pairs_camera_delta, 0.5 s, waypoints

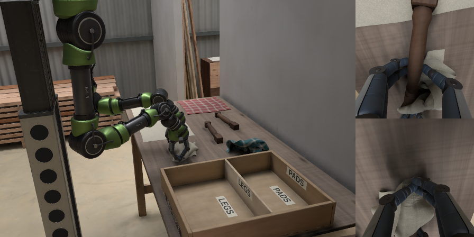R 8 171 1456, 5 93 35, -97 12 -19, 0, tips 0 -3 145, 12 3 146, -12 5 146. L -5 111 1601, 4 94 35, 100 -4 -1, 24, tips 0 21 145, 12 -19 147, -12 -20 147. Base. Camera 685, -4 -94 -35

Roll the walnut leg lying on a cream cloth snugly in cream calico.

R: position x=-1 y=+5 z=+0 rotation rx=-0.2 ry=-0.1 rz=+0.3 thumb thumb_x=+0 thumb_y=+4 thumb_z=-1 index index_x=+0 index_y=-3 index_z=-1 middle middle_x=+0 middle_y=-2 middle_z=-1 | L: position x=-1 y=-5 z=+10 rotation rx=-0.1 ry=-1.3 rz=-0.4 grip=-15 thumb thumb_x=+0 thumb_y=-17 thumb_z=-6 index index_x=+0 index_y=+14 index_z=-5 middle middle_x=+0 middle_y=+15 middle_z=-5 | base forward=+0 left=+0 turn_left=+0.0
